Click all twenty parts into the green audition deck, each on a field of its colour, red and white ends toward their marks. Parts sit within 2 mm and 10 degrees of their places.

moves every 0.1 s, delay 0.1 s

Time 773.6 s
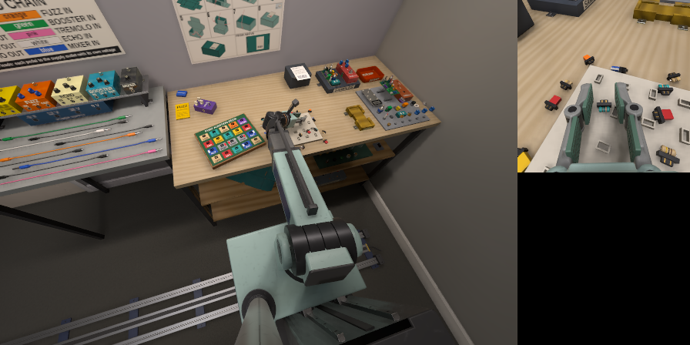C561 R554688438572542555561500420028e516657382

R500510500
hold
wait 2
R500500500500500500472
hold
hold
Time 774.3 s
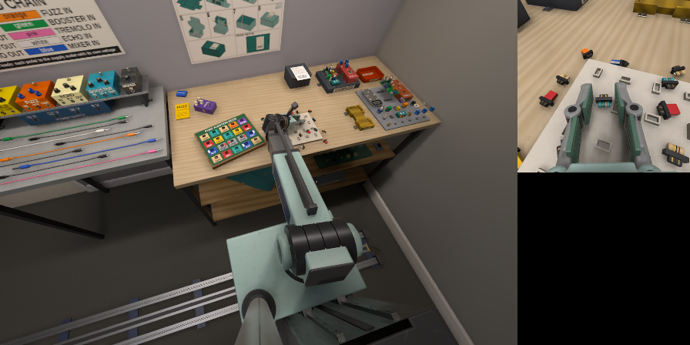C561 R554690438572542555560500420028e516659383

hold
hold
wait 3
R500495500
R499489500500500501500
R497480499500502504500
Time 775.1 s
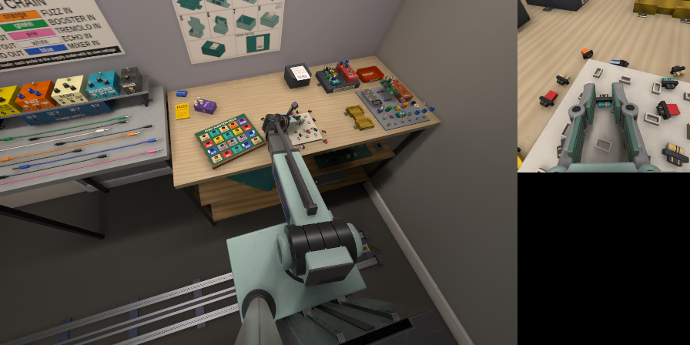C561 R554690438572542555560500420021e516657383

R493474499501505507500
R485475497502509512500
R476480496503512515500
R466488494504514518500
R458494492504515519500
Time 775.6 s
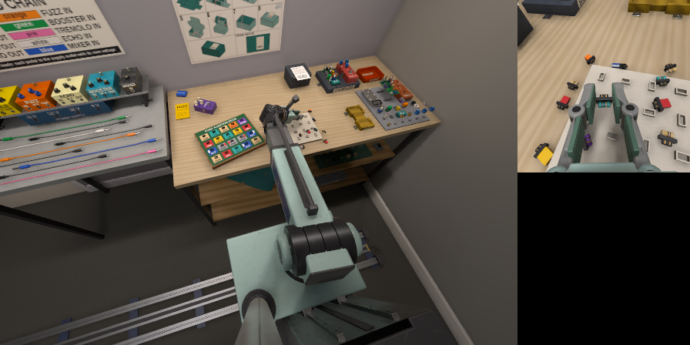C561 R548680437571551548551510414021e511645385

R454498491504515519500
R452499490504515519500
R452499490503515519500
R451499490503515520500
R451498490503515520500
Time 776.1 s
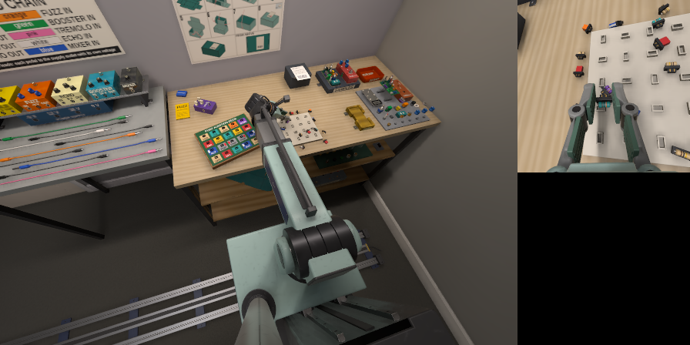C561 R528679433564568537526527407021e498637388

R452499489504515520500
R452499489504515519500
R453499489504514519500
R452499490503514519500
R453499490503514520500
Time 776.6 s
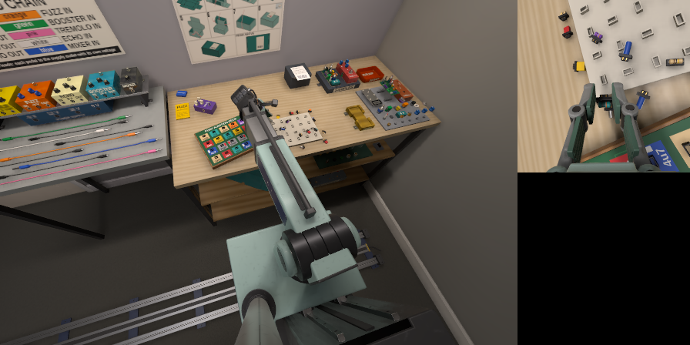C561 R508678428549582529496536407021e488630388

R452499490503515520500
R453499489504515520500
R453499489504515520500
R453500489504515520500
R453500489503515519500
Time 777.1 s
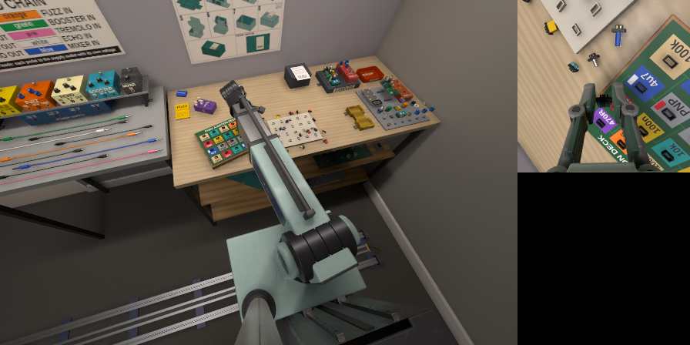C561 R488678423530592525466535413021e480625386

R452499489503514519500
R452499489504514519500
R453499489504514520500
R453500488504515520500
R453501489504515520500
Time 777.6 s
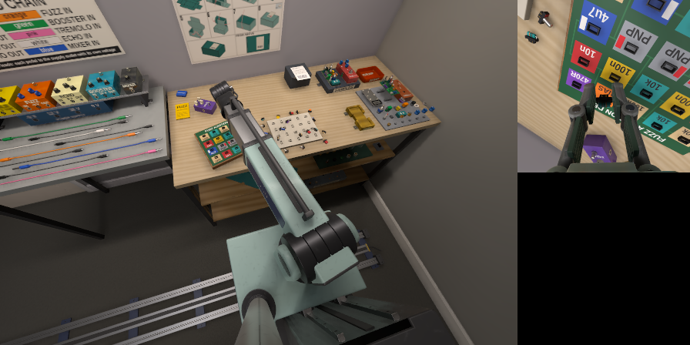C561 R467678419509596527440526425021e473623381

R453503489504515520500
R456507489504514520500
R462512490504514520500
R469516491503514519500
R478515494502512516500
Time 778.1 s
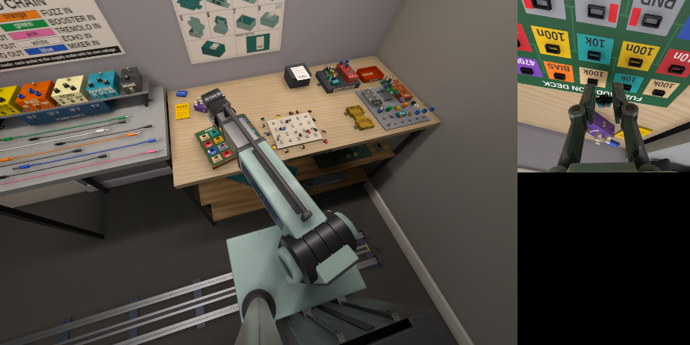C561 R449681414488594533419510442021e469627373

R485512496502508512500
R492506498501505507500
R496503499501502503500
R499501500
hold
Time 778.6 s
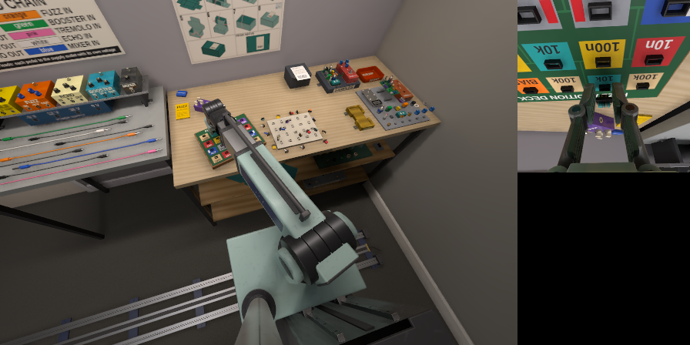C561 R444685413479591536413500450021e469631371

hold
hold
R500503499
R500506499
R500508499
R500507500
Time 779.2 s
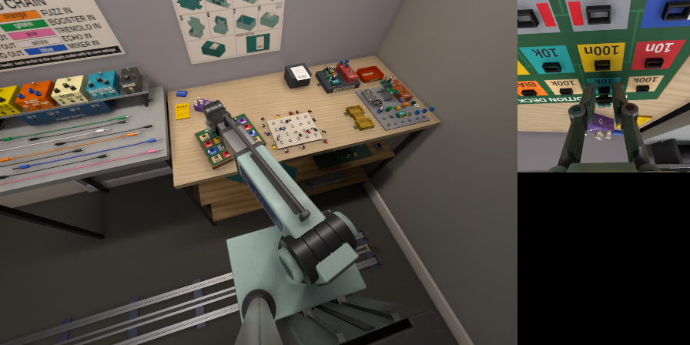C561 R444686413479591537413500450021e469633371

R500505500
hold
hold
R500501500500499500510
R500500500500499500506
hold
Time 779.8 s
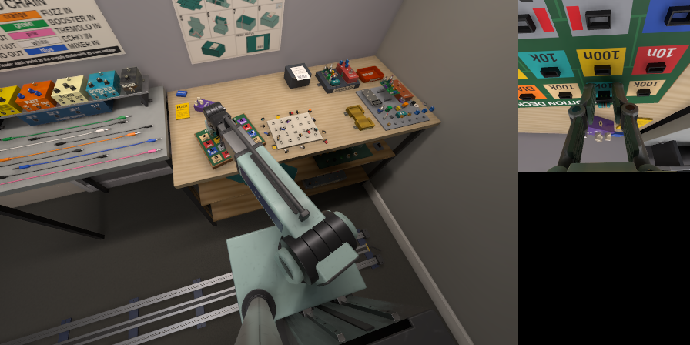C561 R444687413478591537414500449026e469633371

R499499502
R494493510
R490487517
R490489516
R494494510
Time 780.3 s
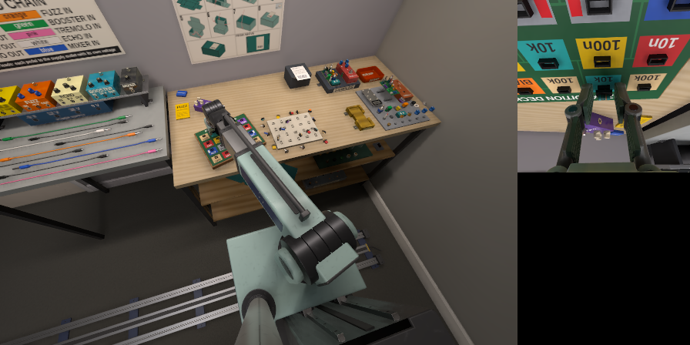C561 R442685416478591537414500449027e467631375

hold
hold
R500500500500500500473
hold
hold
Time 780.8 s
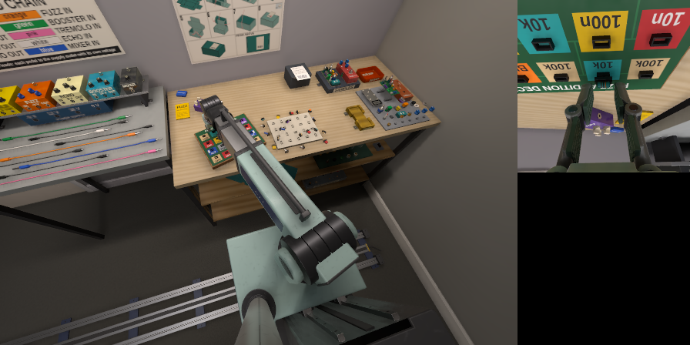C561 R441684418478591536414500449025e466631376

hold
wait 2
R500503500
R500509500
R500514501
R499518501
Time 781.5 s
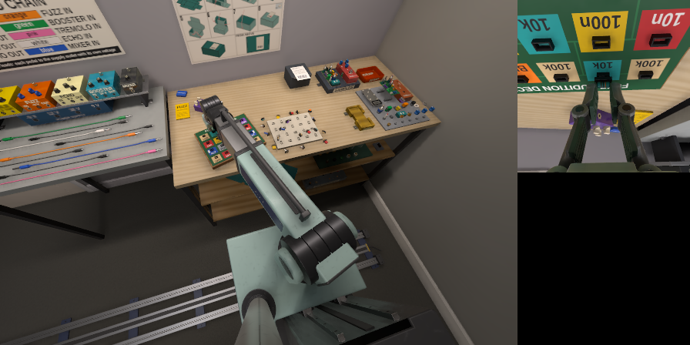C561 R440684418478590537414500449015e466632376

R499519502
R499519502
hold
R499519502
R499514502
R500506501
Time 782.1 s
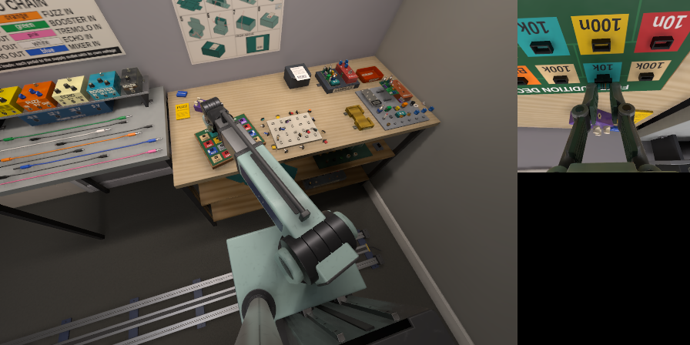C561 R440685418478590538414500449015e466632376

R500501500
R500499500
R500497500
hold
hold
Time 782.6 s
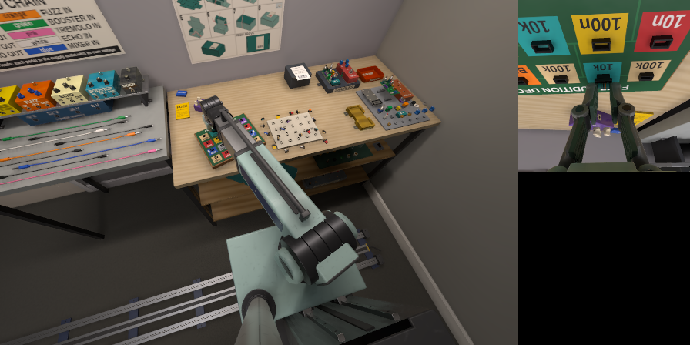C561 R441684417479591536414500449015e466631375

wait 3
R500496500
hold
R500496499
R500497499500500500500
hold
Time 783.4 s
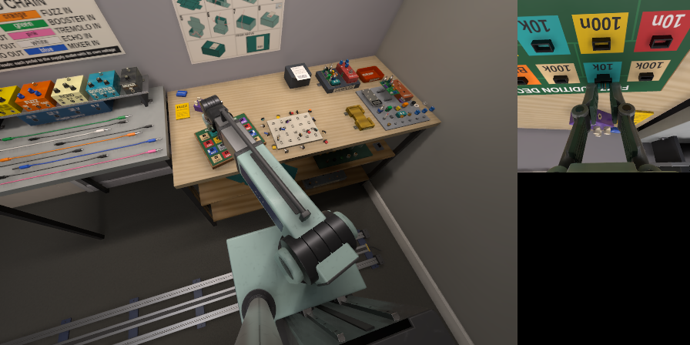C561 R441684417479591536414500449015e466631375

hold
R500499500500500500510
R500500500500500500508
hold
R500501499
hold
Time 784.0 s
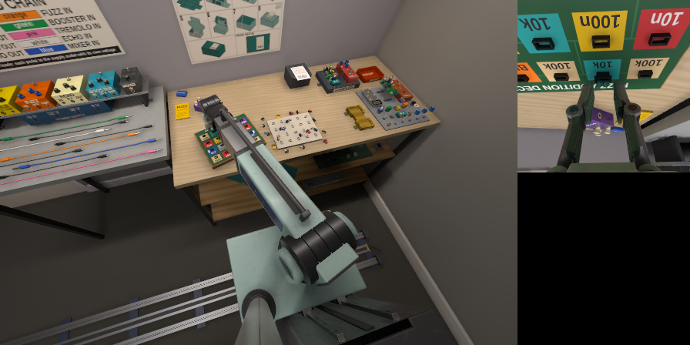C561 R441684418479591537414500449025e466630376

R500500499
R501495499
R502490498
R505485498498502500500
R510482498495504499500
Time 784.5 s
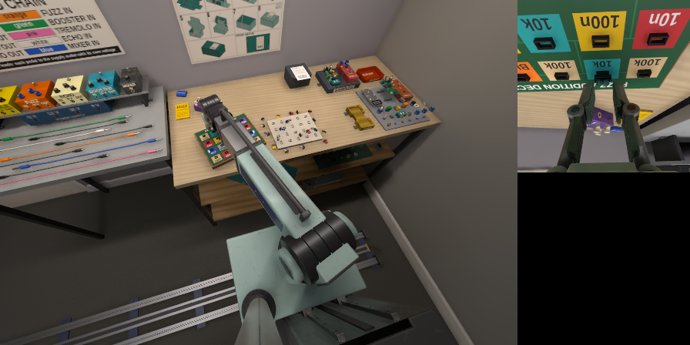C561 R441682417479591536414500449023e467628375

R521484498491506498500
R532490497488508497500
R545495496486509496500
R554498496485510496493
R560499495485510496500
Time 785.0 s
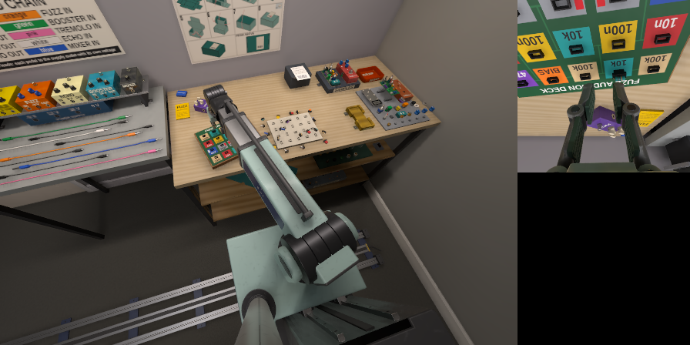C561 R453677416485596524409496459023e475622381

R563500495485510496500
R564500494485510496500
R564500495485510496500
R564500495485510496500
R564500495485510496500
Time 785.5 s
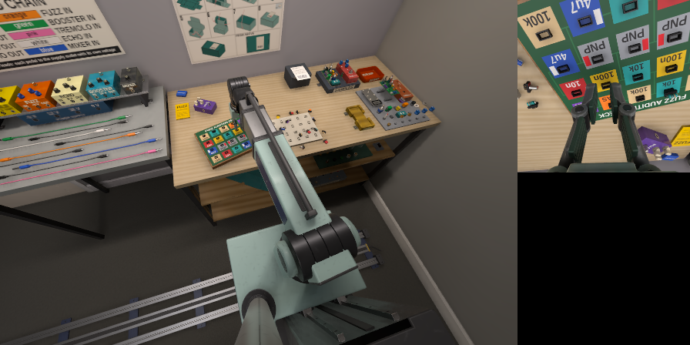C561 R480677414492600504404494474016e494620388

R565500495485510495500
R564501495486510495500
R563504495486510495500
R560508495485510496500
R553514496485510496500
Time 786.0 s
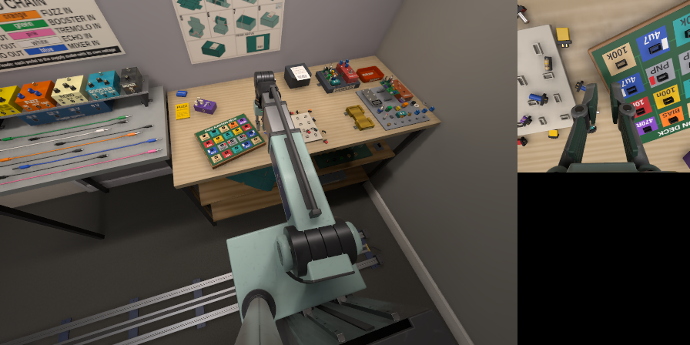C561 R507677412497599484401496490016e515622397

R544518497486510496500
R532517498488508496500
R521512499491506497500
R511507500
R505503500
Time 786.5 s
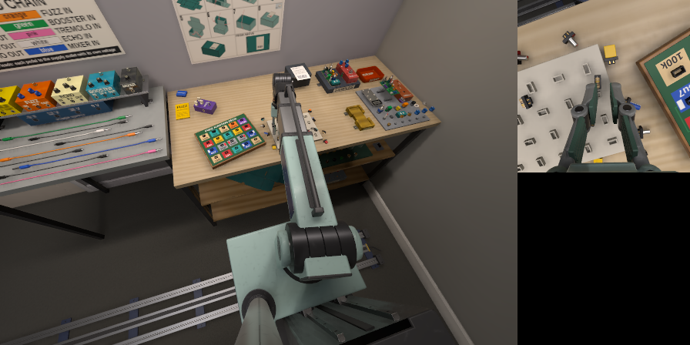C561 R523683410499594467400499502016e525629404

hold
hold
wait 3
R500502500
hold
R500502500
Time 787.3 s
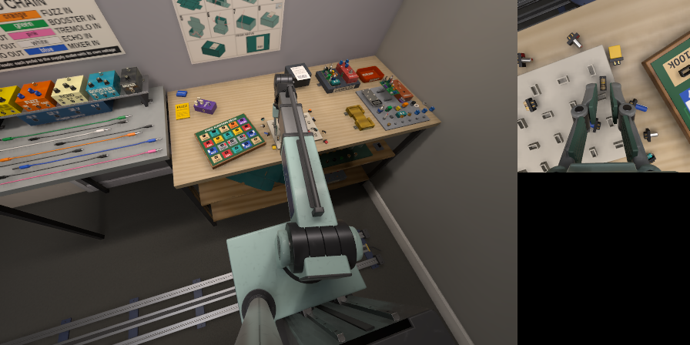C561 R523684410499594466400500503016e525629405

hold
hold
R500508500
R500516500499499500500
R500519500
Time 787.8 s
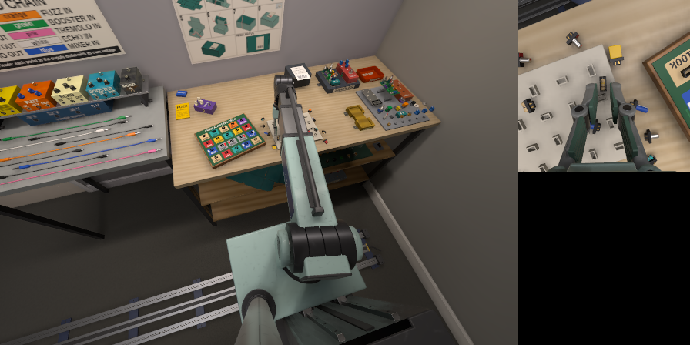C561 R523687410499594466400500503016e525631405

R500516500
R500509500
hold
hold
R500501500500500500484
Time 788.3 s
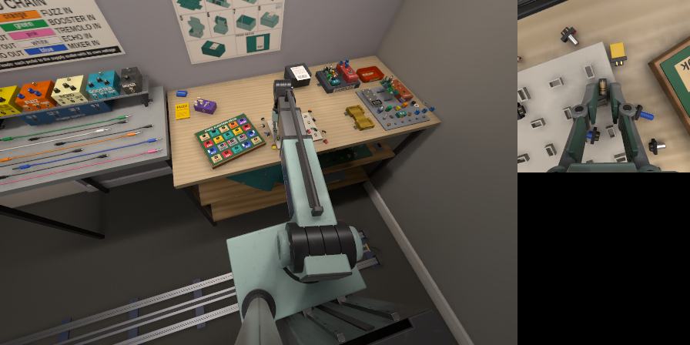C561 R523691410499594465400500502016e525635405

hold
hold
hold
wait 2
R500495500
R500488500500501500500
